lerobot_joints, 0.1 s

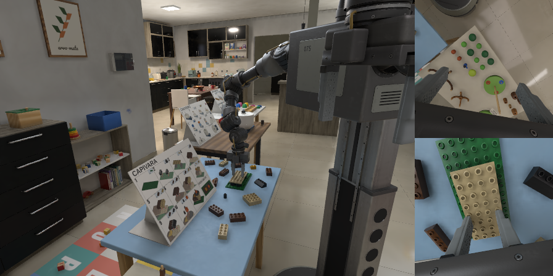R joints 45 64 -108 114 -37 -38 73, 239 -396 58, 0 0 -100, -78 63 0, 38. L joints -19 136 21 121 -60 33 146, 410 419 537, 0 0 -100, 0 100 0, 110. Torso joints 888. Base. Camera 690 667 619, -25 -92 -30, -96 27 -3
{"right_j1.pos": 45.3, "right_j2.pos": 64.1, "right_j3.pos": -108.3, "right_j4.pos": 114.0, "right_j5.pos": -37.2, "right_j6.pos": -38.3, "right_j7.pos": 72.9, "right_grip.pos": 34, "left_j1.pos": -19.1, "left_j2.pos": 136.4, "left_j3.pos": 20.6, "left_j4.pos": 120.8, "left_j5.pos": -60.1, "left_j6.pos": 33.3, "left_j7.pos": 146.5, "left_grip.pos": 100, "t1.pos": 888.1, "forward.pos": 0.0, "left.pos": 0.0, "turn_left.pos": 0.0}

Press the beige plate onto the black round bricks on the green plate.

{"right_j1.pos": 44.1, "right_j2.pos": 65.8, "right_j3.pos": -108.5, "right_j4.pos": 113.5, "right_j5.pos": -34.4, "right_j6.pos": -37.5, "right_j7.pos": 69.9, "right_grip.pos": 34, "left_j1.pos": -19.5, "left_j2.pos": 136.5, "left_j3.pos": 20.6, "left_j4.pos": 120.6, "left_j5.pos": -60.0, "left_j6.pos": 33.2, "left_j7.pos": 146.4, "left_grip.pos": 100, "t1.pos": 888.4, "forward.pos": -0.1, "left.pos": 0.0, "turn_left.pos": 0.0}
